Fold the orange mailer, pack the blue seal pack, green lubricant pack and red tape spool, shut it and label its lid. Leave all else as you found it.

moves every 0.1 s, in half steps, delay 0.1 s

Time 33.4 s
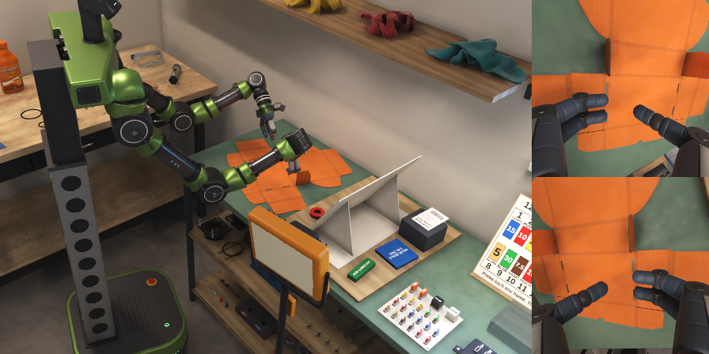C536 R533807677503596528535525410030t500476630i512523631m488523631e460795620 L513807731520596480529475408031t500525629i512477630m488477630e420790728

R405548407490500501500 L366548516508500506500
R406566417489500499500 L374566507506500506500
R409576427491500499500 L383576502506500504500
R423574443492500501500 L403574498506500504500
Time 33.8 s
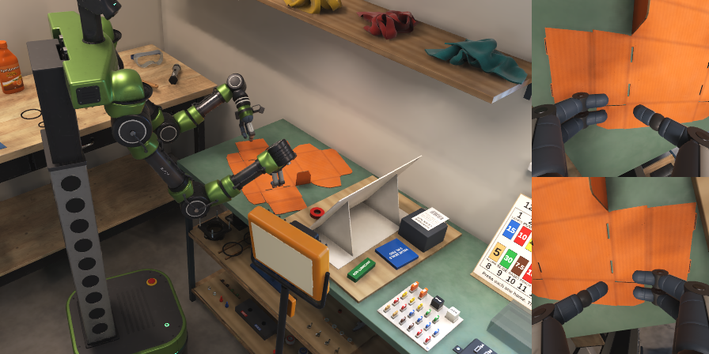C536 R518815662504597523535520408030t500476630i512523631m488523631e444804613 L492815733517597484530480407031t500525629i512477630m488477630e404801724

R440562458494500500500 L427562496
R463538476 L457540497503500503500
hold
R492506496
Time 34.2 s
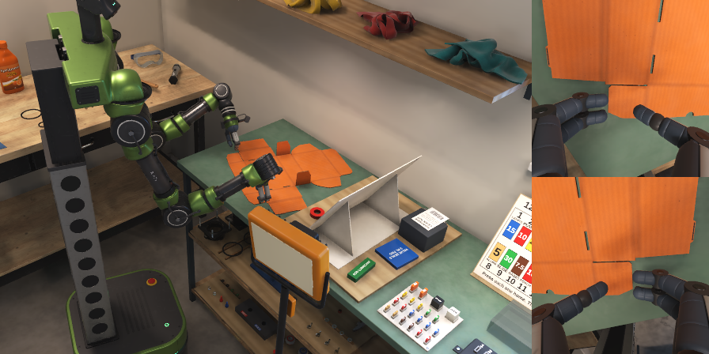C536 R508825655504598520535518408030t500476630i512523631m488523631e435808610 L481824733516598487530482406031t500525629i512477630m488477630e395805721

hold
hold
hold
hold
hold
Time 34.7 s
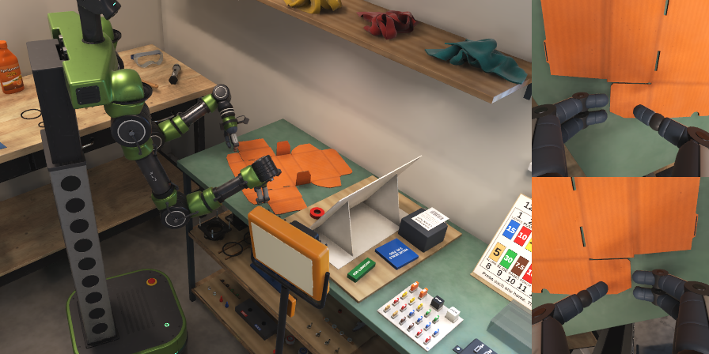C536 R508825655504598520535517408030t500476630i512523631m488523631e435808610 L481825733515598487531483406031t500525629i512477630m488477630e395806721

L499500498
hold
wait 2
R498516501 L498516501
R498532501 L497534499
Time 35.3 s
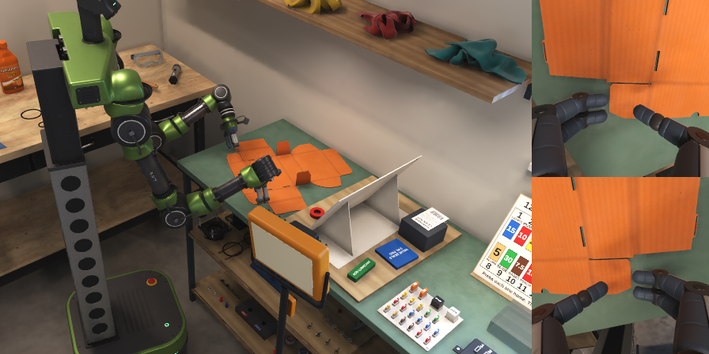C536 R508825655504598520535517408030t500476630i512523631m488523631e434808610 L481826733515598487530483406031t500525629i512477630m488477630e395806721

R498544501 L497544499500498500500
R497540503 L497540497
R496526506 L498524494
R494512508 L499512492
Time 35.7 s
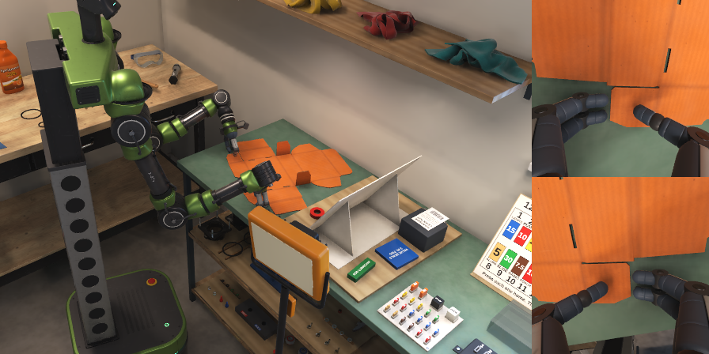C536 R508832655504598520535517408029t500476630i512523631m488522630e432809609 L481832732515598487531483407030t500525629i512477630m488477629e393806720

R494508513m500501501 L502506487
R492506515 L503504484m500499502
L504504486
R497502509 L503500491
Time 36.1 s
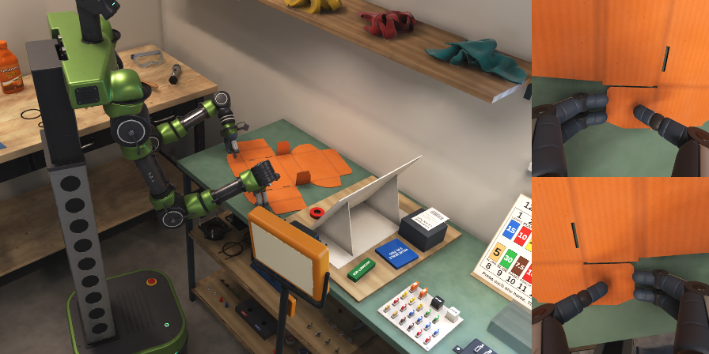C536 R507832657504598519535517408031t500476630i512524631m488524629e432809610 L481832731515598488531483407032t500525629i512476631m488476629e393806719

R496488508i500499499m500499502 L501488491m500501503
R496474508i500498499 L501474491
R495460512i500497499m500497502 L504460486i500503499m500503502
R493450517i500495498 L505450482
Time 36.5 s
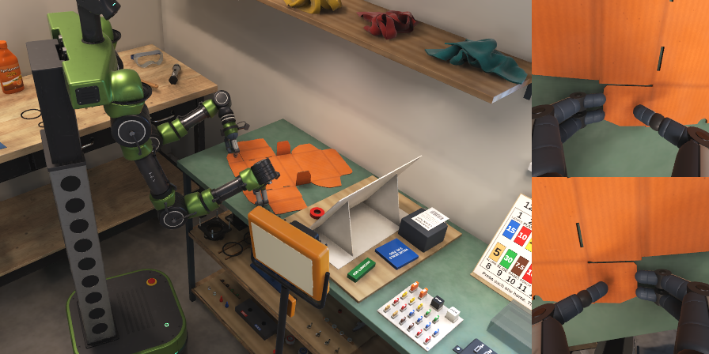C536 R507829658504598519534517408032t500476630i512525631m488527633e433809610 L482829730515598487531483407033t500525629i512476631m488472633e394806719

R488450521504498501500i500498499m500494499 L505450477497502497500m500507498
R487454525509498503500m500492497 L506452473492502496500m500509497
R488460527516498505500m500489496 L507458470483502493500m500512496
R486466530523498507500m500487495 L509466470477502493500m500514495
